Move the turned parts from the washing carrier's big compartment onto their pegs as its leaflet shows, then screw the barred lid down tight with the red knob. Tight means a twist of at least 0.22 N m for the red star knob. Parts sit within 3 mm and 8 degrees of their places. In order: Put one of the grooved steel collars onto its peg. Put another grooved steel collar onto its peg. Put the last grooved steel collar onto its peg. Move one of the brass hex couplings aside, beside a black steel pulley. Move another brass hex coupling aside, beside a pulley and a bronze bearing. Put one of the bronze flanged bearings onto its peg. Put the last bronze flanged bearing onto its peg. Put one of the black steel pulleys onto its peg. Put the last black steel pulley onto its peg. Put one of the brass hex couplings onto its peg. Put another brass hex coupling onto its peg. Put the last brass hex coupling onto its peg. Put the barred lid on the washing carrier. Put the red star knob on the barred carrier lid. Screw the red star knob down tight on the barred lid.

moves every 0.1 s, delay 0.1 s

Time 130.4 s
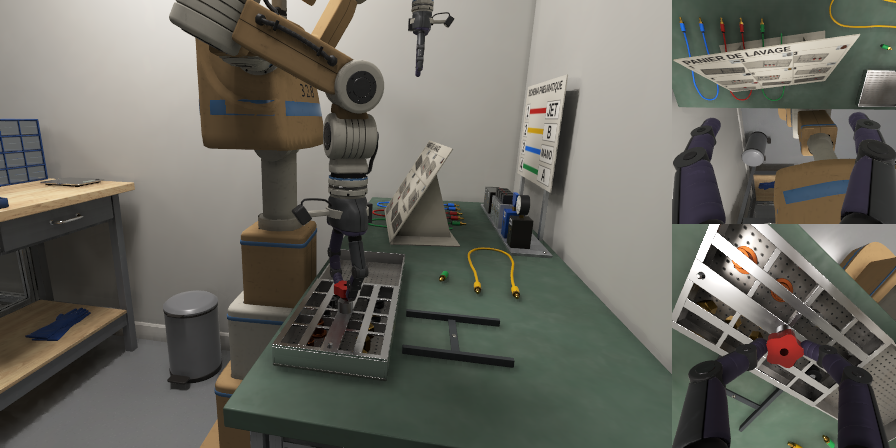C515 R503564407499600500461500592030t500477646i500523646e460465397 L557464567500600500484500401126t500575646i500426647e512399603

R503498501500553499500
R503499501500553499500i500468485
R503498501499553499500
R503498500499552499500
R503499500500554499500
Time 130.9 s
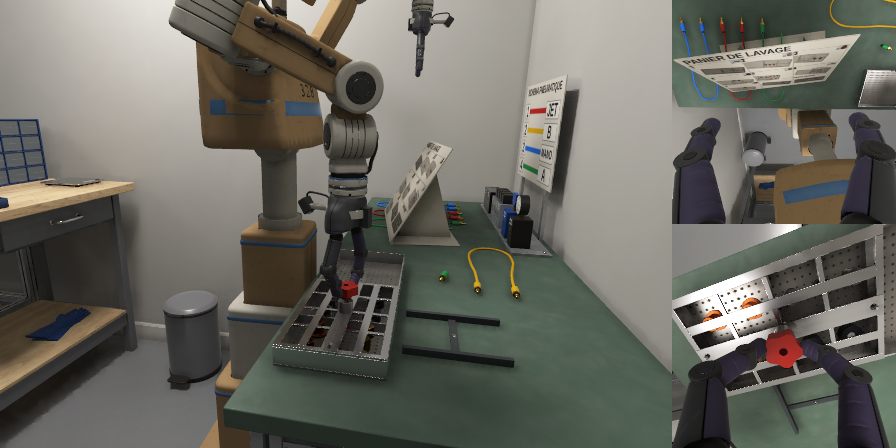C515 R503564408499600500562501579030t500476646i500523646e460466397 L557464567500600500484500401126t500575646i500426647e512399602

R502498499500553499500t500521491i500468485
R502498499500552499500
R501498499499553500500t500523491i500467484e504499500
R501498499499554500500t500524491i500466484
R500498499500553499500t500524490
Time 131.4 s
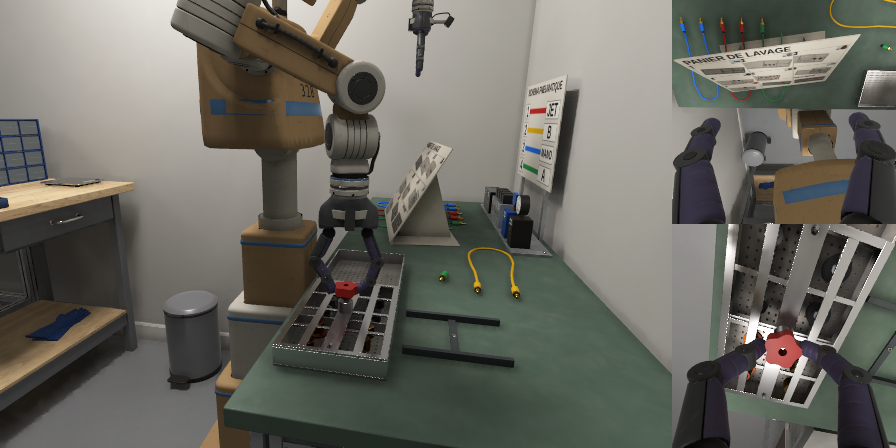C515 R504564408499600500600501493030t500475646i500522646e460466397 L557464567500600500485500401126t500575646i500426647e512399602

R500498499500553499500
R499498499499553500500
R499498500499549500500
R499498500499532500500
hold
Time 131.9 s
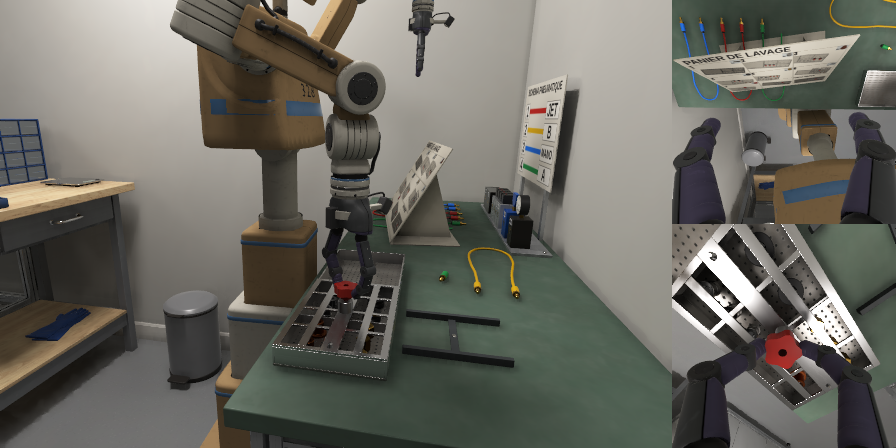C515 R504564407500600500554500416030t500476645i500522646e460467397 L557464566500600500485500401126t500575646i500426647e512398603

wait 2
Rt500513496i500482493
Rt500499500i500499500
Rt500498500i500502500
Rt500497500i500504500
Rt500494500i500509500
Rt500493500i500509500
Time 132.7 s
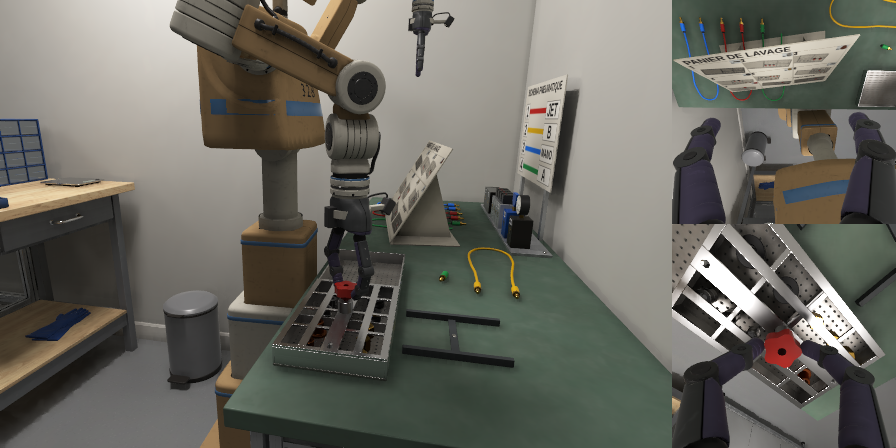C515 R504564407500600500551500414037t500471646i500525646e459467397 L557464566500600500484500401126t500575646i500426647e512398603

Rt500496500i500506500
Rt500499500
R499499502500488500500
R499499502500467500500
R499498501500451500500e503496499
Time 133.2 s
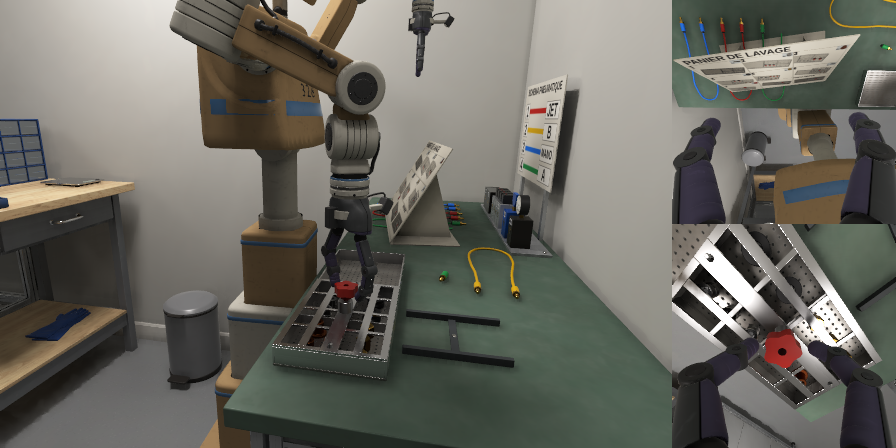C515 R504564407500600500562500421049t500466646i500532646e459467397 L557464567500600500484500401126t500575646i500426647e512398603

R499498501500445500500
R500498501500445500500
R499499501500445500500
R499498501500444500500
R499498501500445500500
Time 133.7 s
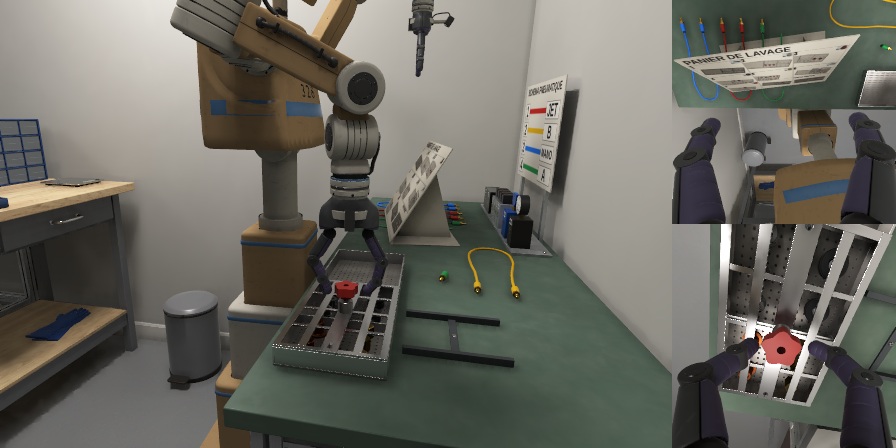C515 R504564407500600500600500509049t500467646i500532646e460466397 L557464567500600500484500401126t500575646i500426647e511399603

R499498502500445500500
R499498501500446500500
R499498501500446500500
R499498501500445500500
R499499501500445500500e504498500
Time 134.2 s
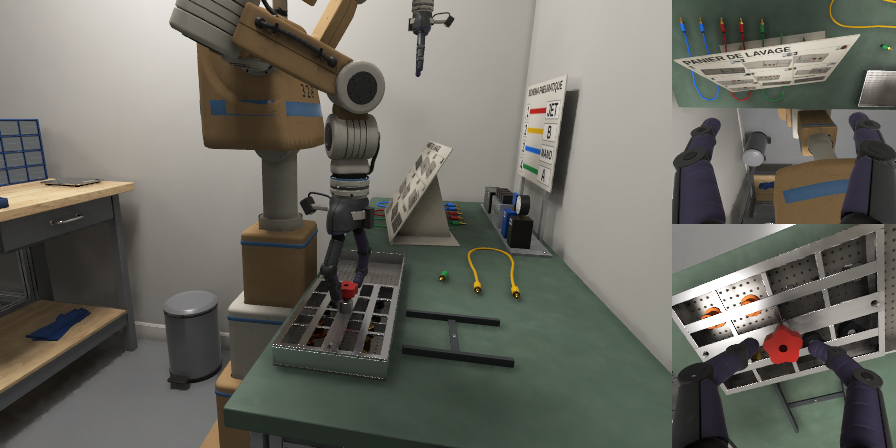C515 R504564407500600500545500590049t500467646i500532646e460466397 L557464567500600500484500401126t500575646i500426647e511399603

R499499501500446500500
R500498502500445499500
R499498502499445499500
R499498501499446500500
R499498501500446500500
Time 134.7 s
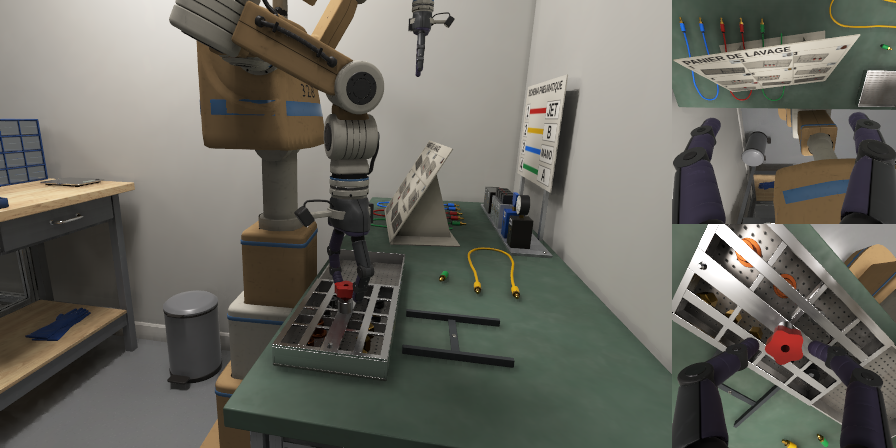C515 R504564407500600500447500585049t500467646i500532646e460465397 L557464567500600500484500401126t500575646i500426647e512399603

R499498501500446500500e503496499
R499498501500446500500
R499498501500445500500
R499499501500445500500
R499498501500445499500
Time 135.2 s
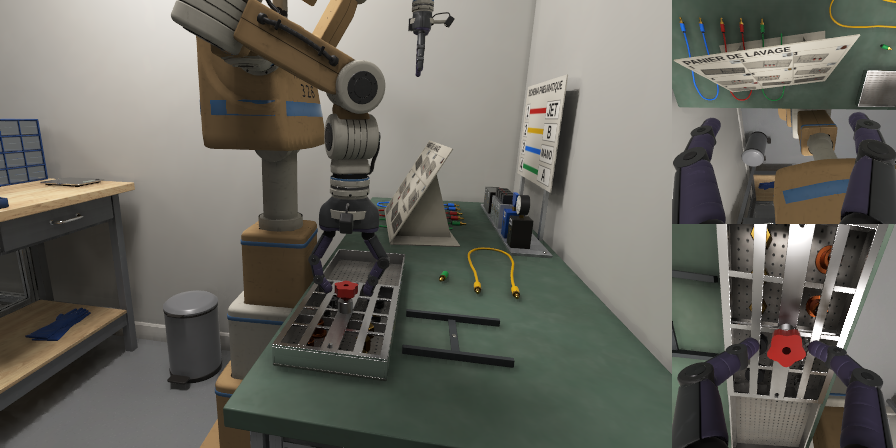C515 R504564407500600500400500501049t500467646i500532646e460465397 L557464567500600500484500401126t500575646i500426647e511399603

R499498502500446499500
R499498502500445500500
R499499501499445500500
R499499501500445500500
R499498501500445500500e503498500
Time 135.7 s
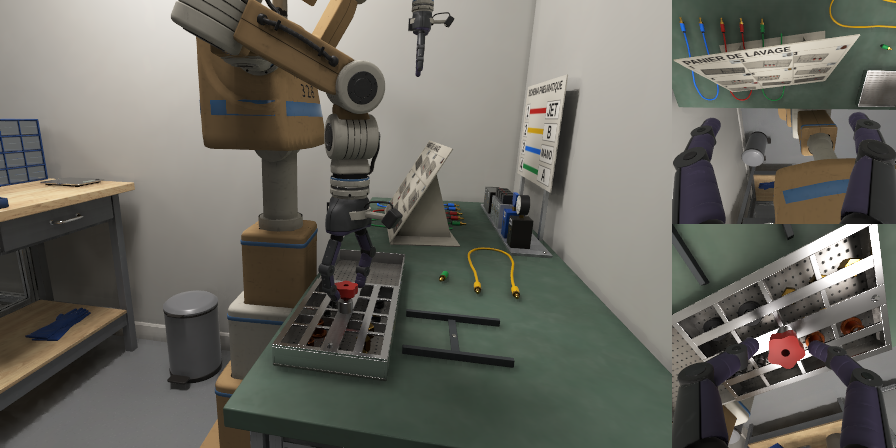C515 R504564407500600500446500416049t500467646i500532646e460465397 L557464567500600500484500401126t500575646i500426647e511399603

R499498501500457500500
R499498501500479499500
R499499501500495500500
R499498501
Rt500511500i500489500
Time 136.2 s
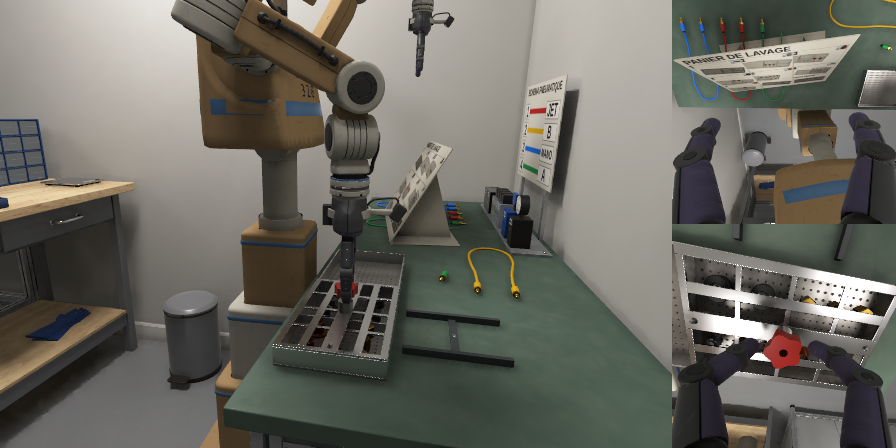C515 R504564407500600500492500400049t500467646i500532646e460464397 L557464567500600500484500401126t500575646i500426647e512398603

hold
Rt500502500i500497500
Rt500508497i500487496
Rt500518493i500474490
Rt500524491i500466485
R499498502500512500500i500468485
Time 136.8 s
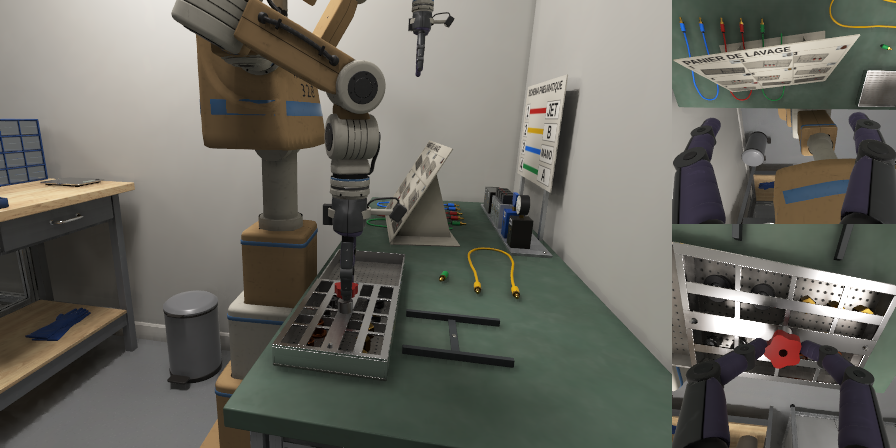C515 R504564407500600500492500400031t500476645i500523645e461464397 L557464566500600500484500401126t500575646i500426647e512398603

R498498502500534500500t500524491i500467485
R498498502500549500500
R498498502500554500500
R498498502500556500500i500466484
R499498503500556500500e503497499
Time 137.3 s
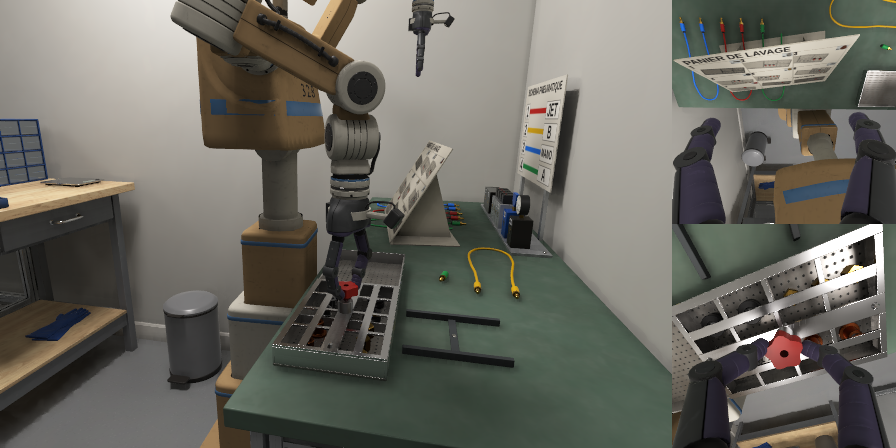C515 R504564407500600500435500424029t500477645i500523646e460465397 L557464566500600500484500401126t500575646i500426647e512398603

R499498503500555500500
R500498503500554500500
R500498504500554500500
R501498504500555499500
R501498504500555499500
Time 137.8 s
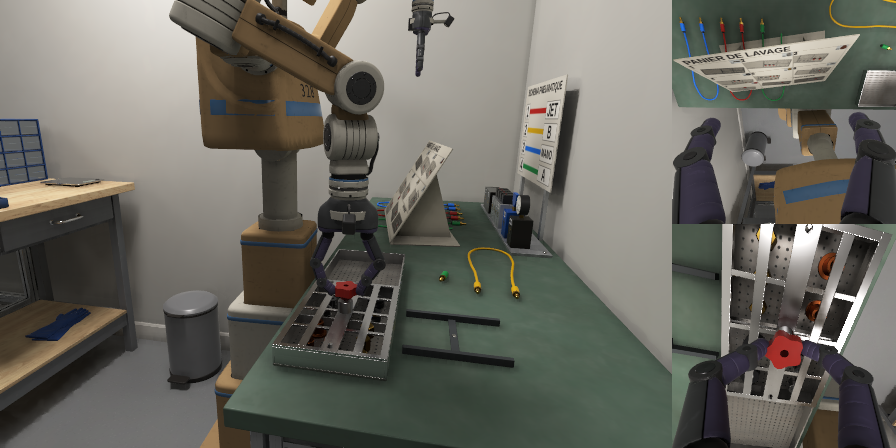C515 R503564407500600500401500515029t500477645i500523646e460465397 L557464566500600500484500401126t500575646i500426647e512399603

R502498503500556500500
R502498503500556500500
R503498503500556499500
R503498502500554499500
R503498502500555499500
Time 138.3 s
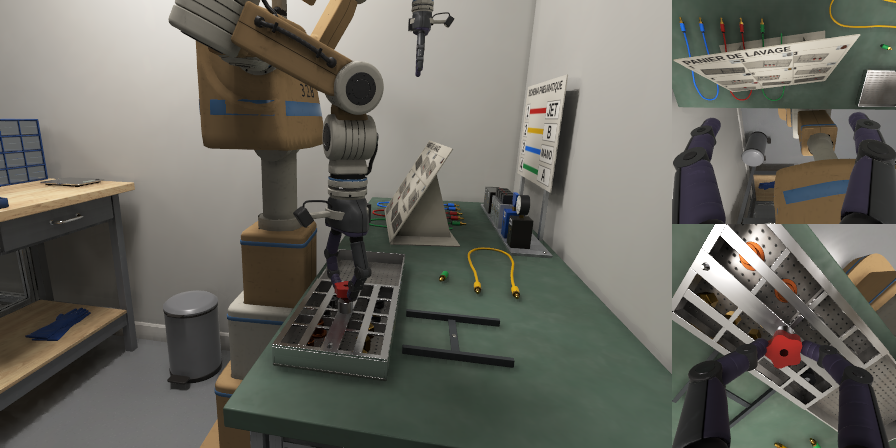C515 R503564407499600500461500592030t500477645i500523646e460466397 L557464567500600500484500401126t500575646i500426647e512399603

R503498502500556499500e503497499
R503498501500555499500
R503498501500556499500
R503498500499556499500
R503498500499556499500
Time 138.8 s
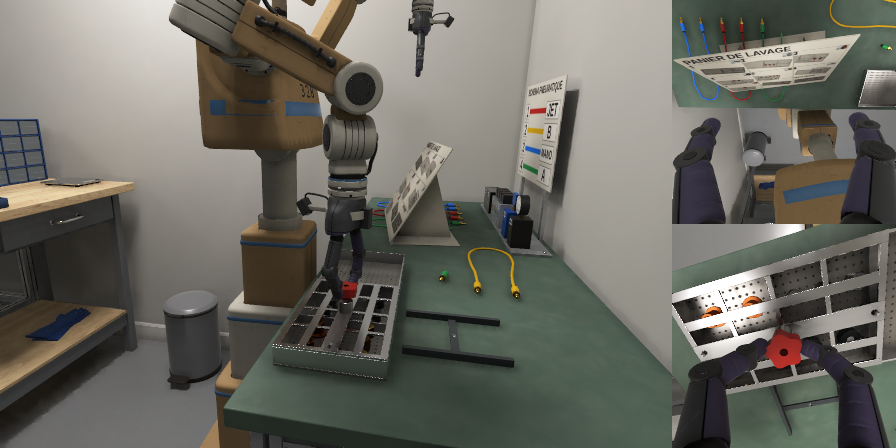C515 R503564408499600500557500582030t500477645i500523646e460465397 L557464567500600500484500401126t500575646i500426647e512399602

R503498500500556499500
R502498499500556499500
R502498499500555500500
R502498499499556500500
R501498499499557499500
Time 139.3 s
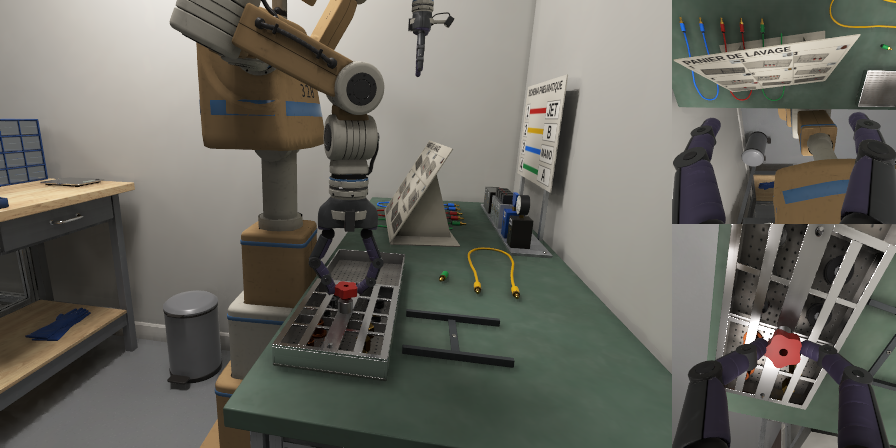C515 R504564408499600501600501496030t500477645i500523646e460466397 L557464567500600500485500401126t500575646i500426647e512399602

R500498499499556499500
R500498499500556500500
R499499499500543500500e503499500
R499498499499521499500t500523491i500467485
hold
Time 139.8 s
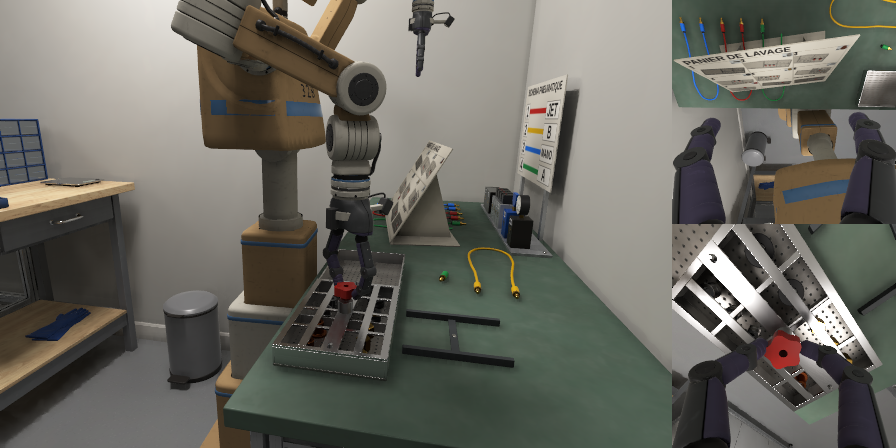C515 R504564408499600501554501416029t500476646i500522645e460467397 L557464566500600500485500401126t500575646i500426647e512399602

hold
Rt500517493i500475490
Rt500506498i500491497
Rt500499500i500501500
Rt500497500i500503500
Rt500496500i500505500
Rt500493500i500509500
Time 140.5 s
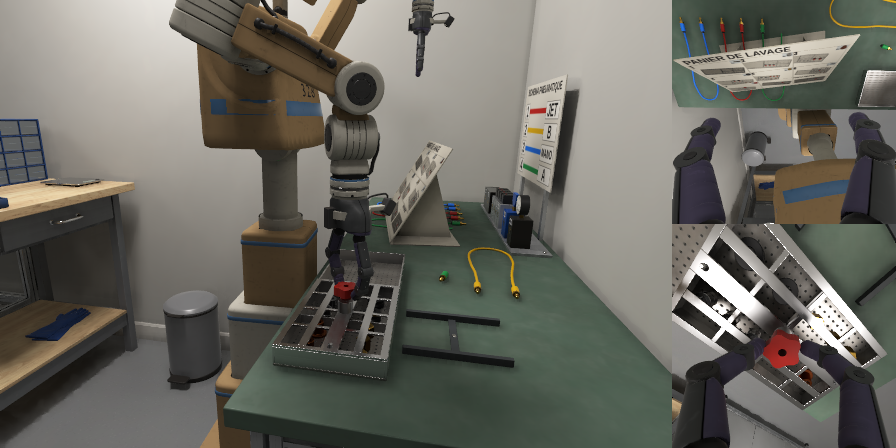C515 R504564407500600500549500413034t500473646i500524646e459466397 L557464566500600500484500401126t500575646i500426647e512398603

Rt500494500i500507501
Rt500497500
R499498502500497500500
R499498502500478500500
R499499502500457500500
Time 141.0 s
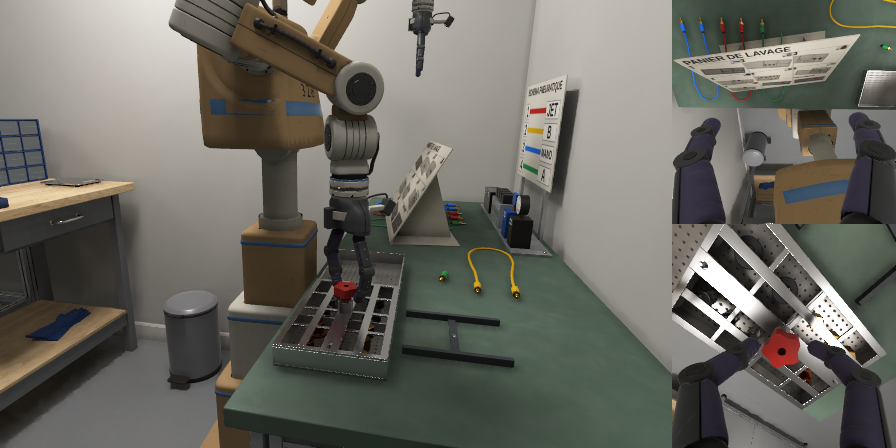C515 R504564407500600500550500413049t500467646i500532647e459466397 L557464566500600500484500401126t500575646i500426647e512398603

R499499501500447500500
R499498501500446500500
R499498501500446500500
R499498501500446500500
R500498501499446500500e505498500
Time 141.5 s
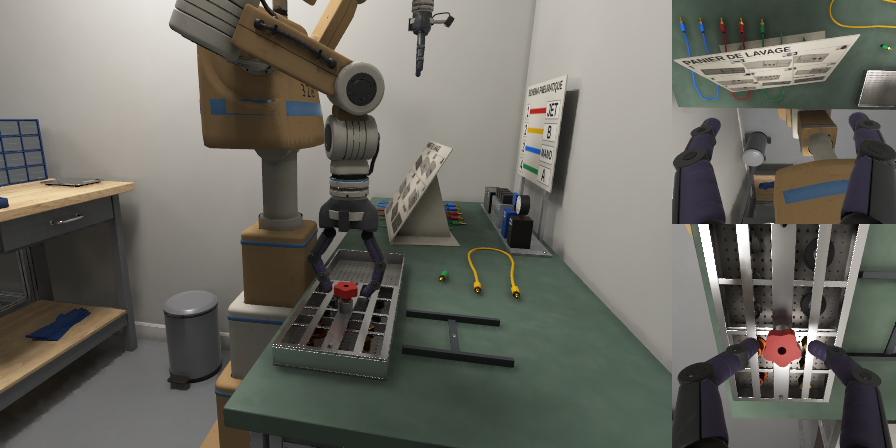C515 R504564407500600500599500487049t500467646i500532647e459466397 L557464567500600500484500401126t500575646i500426647e512398603

R499498501499445500500
R499498501500446500500
R499499501500446500500
R499499501500446500500
R499498502500446500500
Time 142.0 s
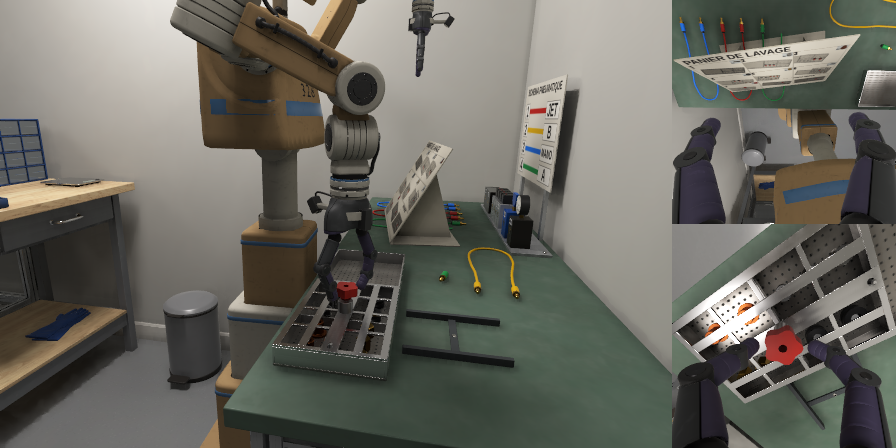C515 R504564407500600500564500577049t500467646i500532647e460466397 L557464567500600500484500401126t500575646i500426647e512398603

R499498502500445500500
R499498501500445500500e503496499
R499498501500445500500
R500498501500446499500
R499499501500446500500
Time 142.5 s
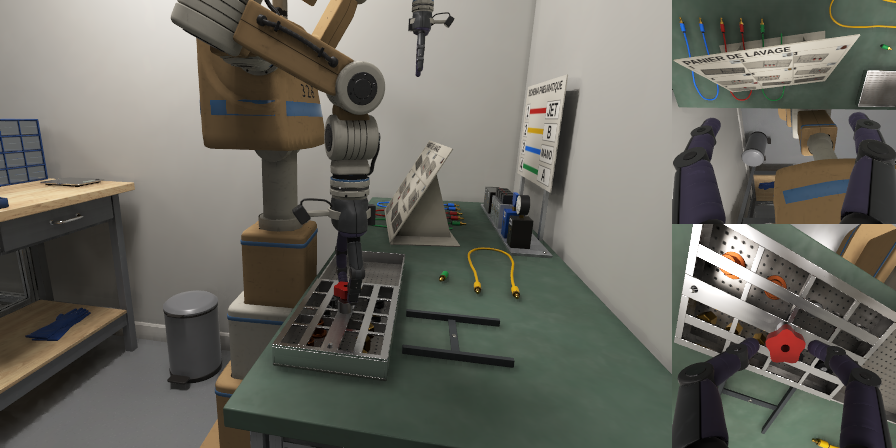C515 R504564407500600500470500595049t500467646i500532647e460465397 L557464567500600500484500401126t500575646i500426647e511399603

R499498501499445500500
R498498502499446500500
R498498502500446500500
R499499501500446500500
R500499501500445500500
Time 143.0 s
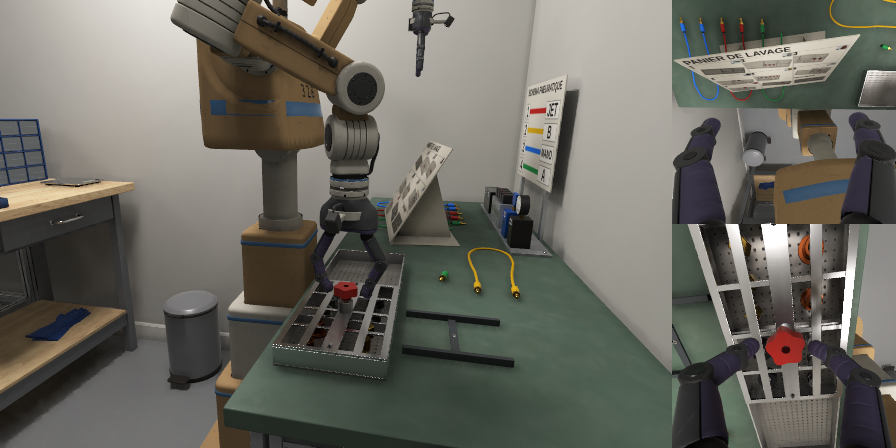C515 R504564408500600500403500526049t500467646i500532647e460465397 L557464567500600500484500401126t500575646i500426647e511399603

R500498501500446499500e503496499
R499498501500445499500
R499498501500446500500
R498498501500445500500
R499498501500446500500
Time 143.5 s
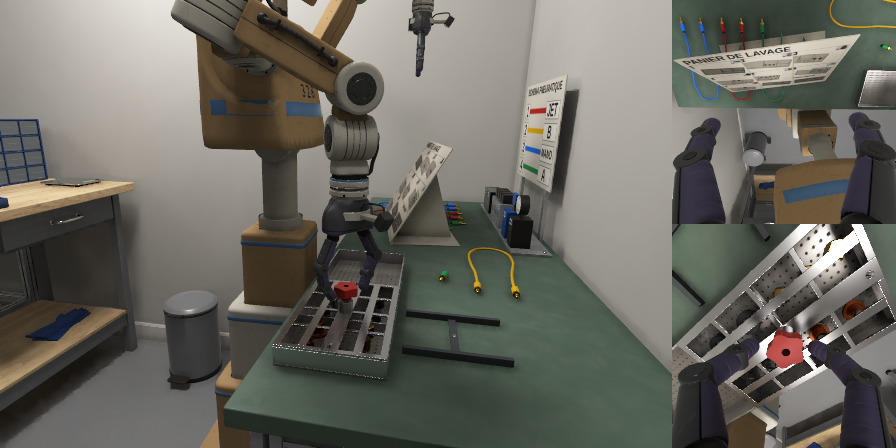C515 R504565407500600500420500439049t500467646i500532647e461464397 L557464567500600500484500401126t500575646i500426647e511399603

R499498501500448500500
R499498501500468500500
R499498502500487500500
hold
Rt500505500i500494500
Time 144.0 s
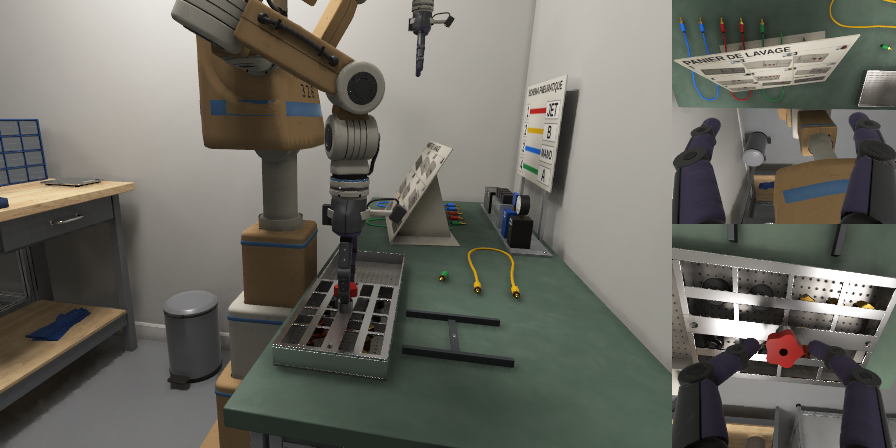C515 R504564407500600500487500401049t500467646i500532647e461464397 L557464567500600500484500401126t500575646i500426647e511399603

Rt500503500i500498499
Rt500507499i500489498
Rt500504500i500495500
Rt500504501
Rt500503501i500502501
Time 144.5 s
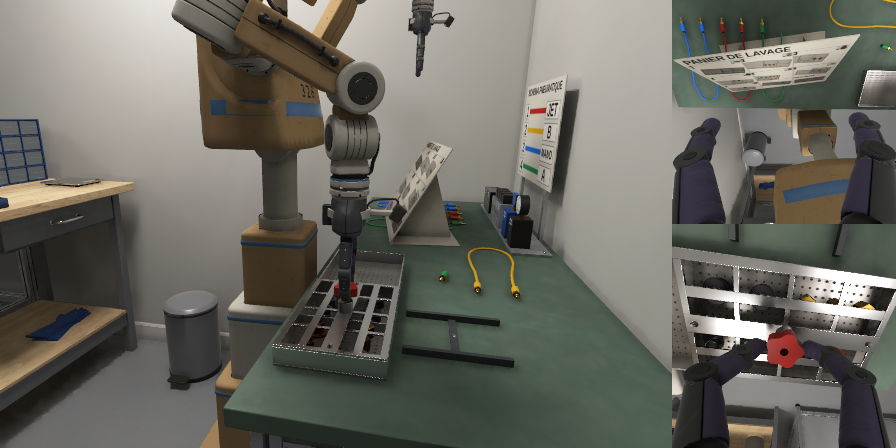C515 R504564407500600500487500401035t500473645i500525646e461464397 L557464567500600500484500401126t500575646i500426647e511399603

Rt500504500
Rt500509497i500485496
Rt500517493i500472489
Rt500523489i500464483
R499498501500504499500t500523490i500466484
R499498501500523499500t500524490
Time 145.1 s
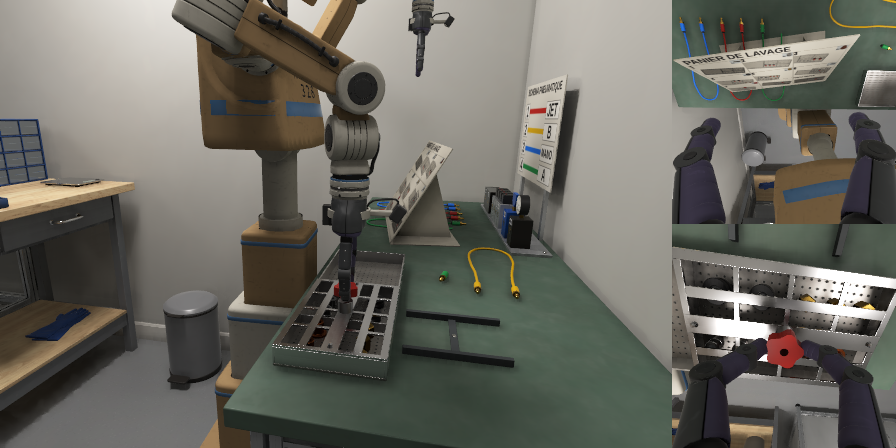C515 R504564407500600500487500401030t500477645i500523646e461464397 L557464566500600500484500401126t500575646i500426647e511399603

R499498501500543500500i500465484
R499498501500552500500
R500498501500554500500
R500498502500554500500
R500498502500554500500e504499500
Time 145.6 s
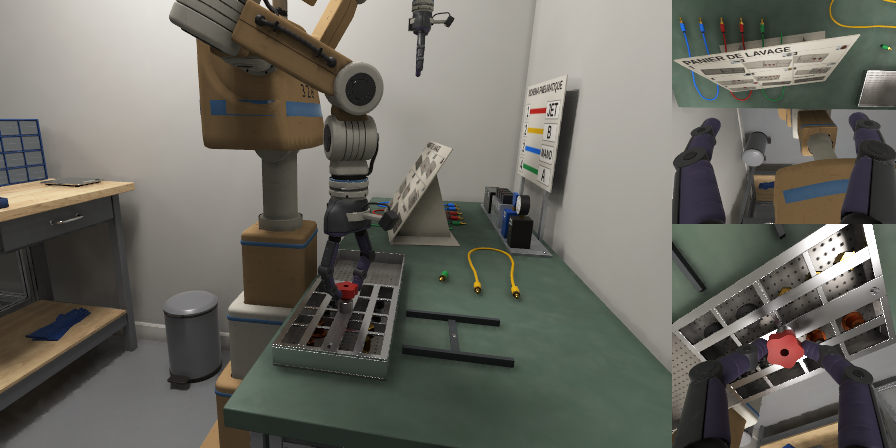C515 R504565407500600500425500434029t500478645i500523646e460465397 L557464566500600500484500401126t500575646i500426647e511399603

R500498502500554500500
R500498502500555500500
R500498502500555500500t500522491i500465484
R500498503500555500500
R501498503500554499500
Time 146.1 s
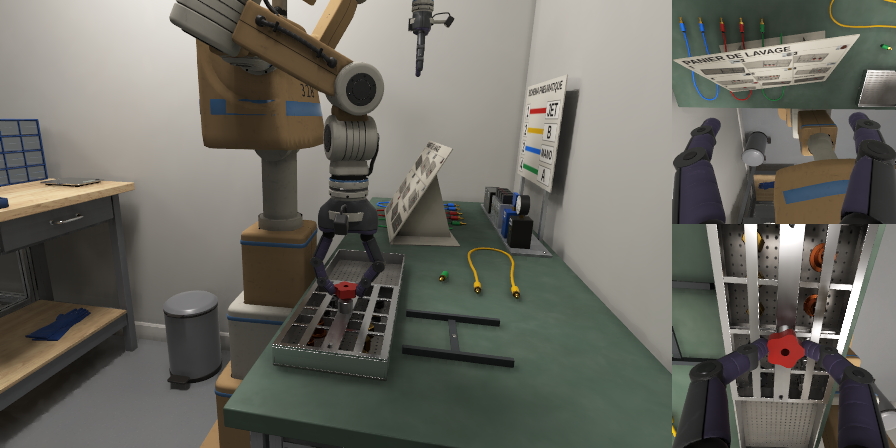C515 R504565407500600500402500519029t500478645i500524646e460465397 L557464566500600500484500401126t500575646i500426647e512399603

R501498503500555499500
R501498503500555500500e504497499
R502498502500555500500i500466485
R502498502500555500500
R502498502500555499500
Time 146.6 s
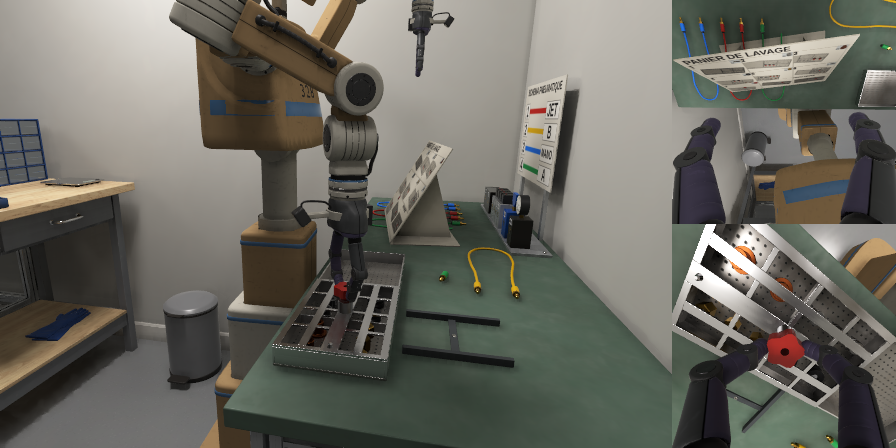C515 R503565407499600500473500596029t500478645i500524646e460465397 L557464567500600500484500401126t500575646i500426647e512399603

R502498502499554499500
R503498502500554499500
R503498501500555499500
R503498501500555499500t500521492i500468486
R503498500500555500500
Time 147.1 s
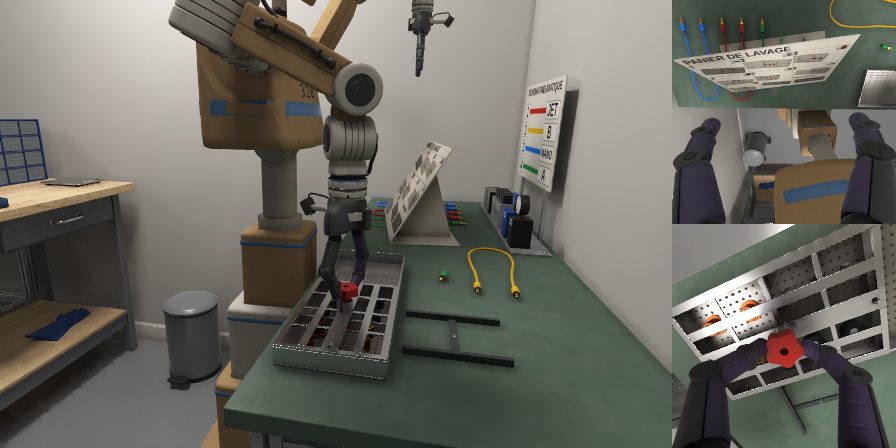C515 R503565408499600500567500574029t500477645i500523646e460466397 L557464567500600500484500401126t500575646i500426647e512399602

R502498500500556500500i500469486
R502498500499554499500i500470487
R501498500499555499500t500521492i500471488e503499500
R501498499500554499500t500520492i500472488
R501498499500555500500
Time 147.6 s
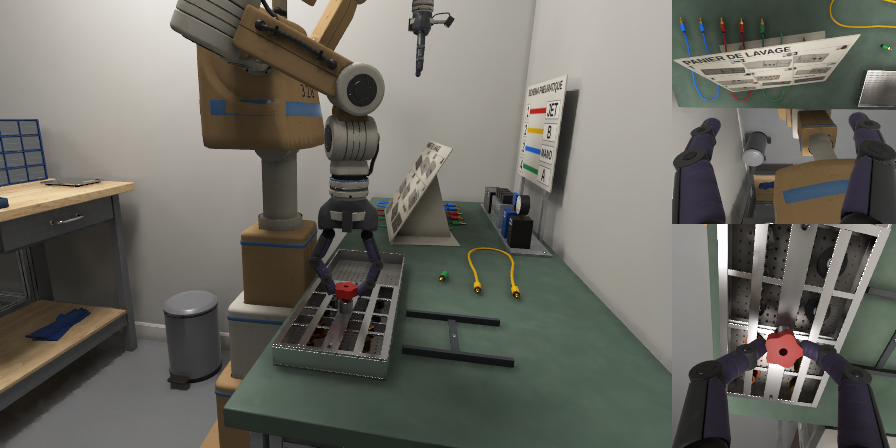C515 R504565408499600500599501483029t500476646i500522646e460466397 L557464567500600500485500401126t500575646i500426647e512399602

R500498500499555500500i500473489
R500499500499551500500
R500498500500532499500
hold
hold
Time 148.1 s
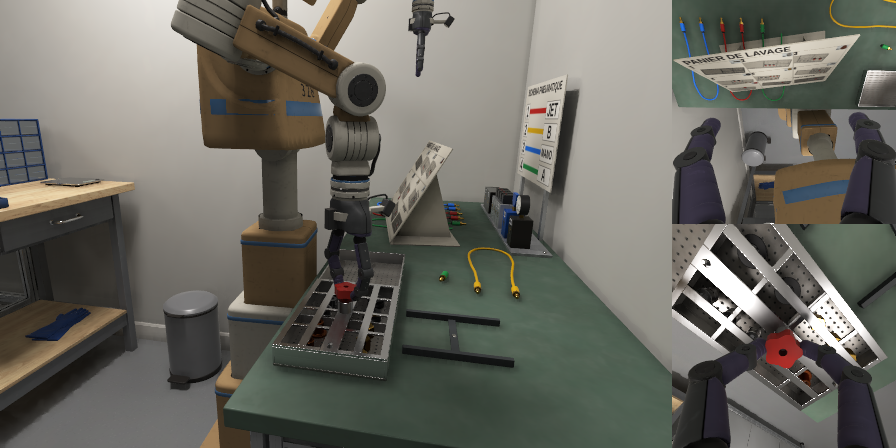C515 R504565408500600501550501413030t500476646i500522646e460467397 L557464566500600500485500401126t500575646i500426647e512399603

R499498501499500500500
hold
hold
Rt500515495i500479493
Rt500505499i500493498
Rt500499500i500501500
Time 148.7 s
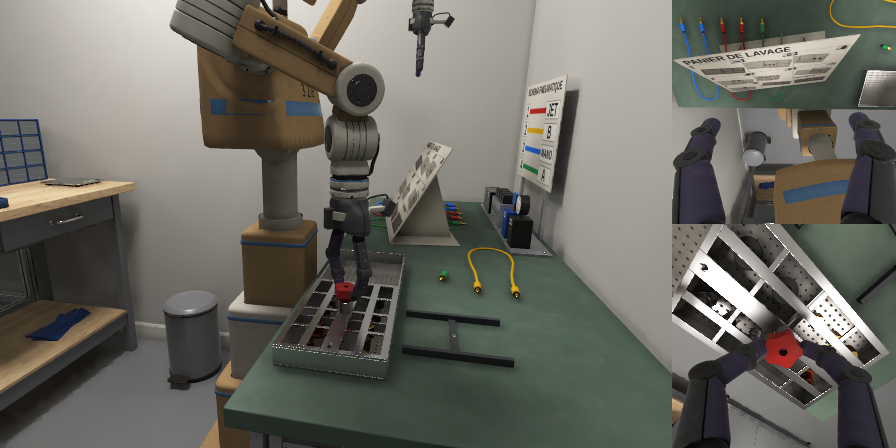C515 R504565408500600500548500412030t500476646i500522646e460467397 L557464567500600500484500401126t500575646i500426647e512399603

Rt500497500i500503500
Rt500496500i500505500
R499499501t500492500i500509500
Rt500494500i500507500
Rt500497500
R499498501500496500500
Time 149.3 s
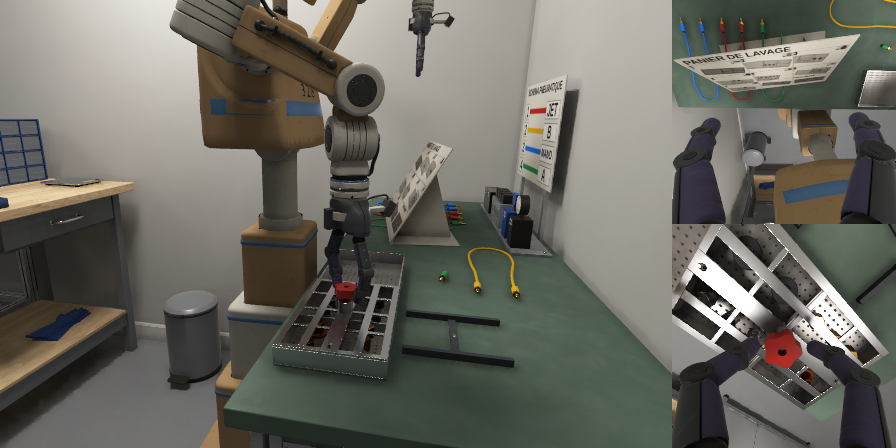C515 R504565407500600500548500412048t500467646i500532647e460467397 L557464566500600500484500401126t500575646i500426647e512398603

R499498501500477500500
R499498501500457500500
R499498501500448500500
R499498502500446500500e505498500
R500499502500445500500
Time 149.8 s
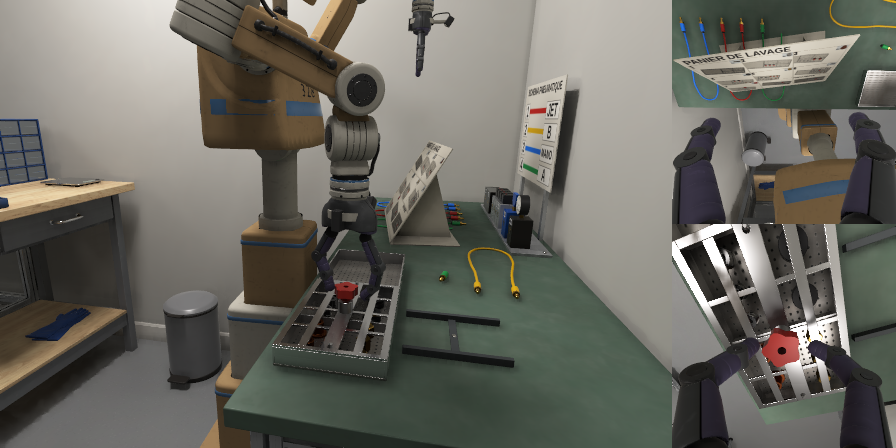C515 R504565407500600500590500457049t500467646i500532647e459467397 L557464567500600500484500401126t500575646i500426647e512398603

R500498501500445500500
R499498501500446500500
R499498501500445500500
R499499501500445500500
R499499501500445500500
